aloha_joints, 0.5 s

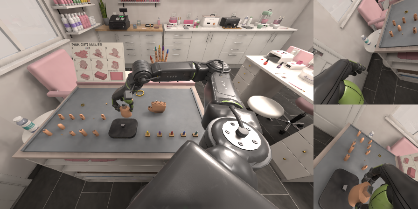R joints 87 64 -80 124 -103 63 -153, 434 -181 163, -1 0 -100, 81 59 -1, 42, tips 15 17 124, 24 74 125, 6 73 125, -10 43 56, -22 42 51. L joints 8 76 18 127 73 -89 32, 388 376 215, 0 0 -100, -100 0 0, 96, tips 15 12 123, 21 -106 124, 4 -106 125, -13 -107 122, -28 -104 102. Torso joints 414. Base. Head -44 46. Camera 80 -56 545, 50 -48 -72, -69 -72 0
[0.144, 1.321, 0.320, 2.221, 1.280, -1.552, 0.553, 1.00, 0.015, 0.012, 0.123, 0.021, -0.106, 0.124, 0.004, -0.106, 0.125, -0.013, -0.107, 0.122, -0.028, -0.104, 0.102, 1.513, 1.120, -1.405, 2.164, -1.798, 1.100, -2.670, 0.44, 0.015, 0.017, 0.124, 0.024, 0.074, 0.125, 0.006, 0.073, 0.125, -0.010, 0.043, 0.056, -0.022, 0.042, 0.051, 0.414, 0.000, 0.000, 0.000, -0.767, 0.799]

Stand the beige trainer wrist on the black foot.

[0.146, 1.323, 0.321, 2.221, 1.284, -1.554, 0.554, 1.00, 0.015, 0.012, 0.123, 0.021, -0.106, 0.124, 0.004, -0.106, 0.125, -0.013, -0.107, 0.122, -0.028, -0.104, 0.102, 1.453, 1.012, -1.486, 2.110, -1.835, 0.983, -2.792, 0.28, 0.016, 0.043, 0.118, 0.022, 0.060, 0.122, 0.006, 0.061, 0.121, -0.011, 0.043, 0.056, -0.021, 0.041, 0.051, 0.413, 0.000, 0.000, 0.000, -0.767, 0.799]
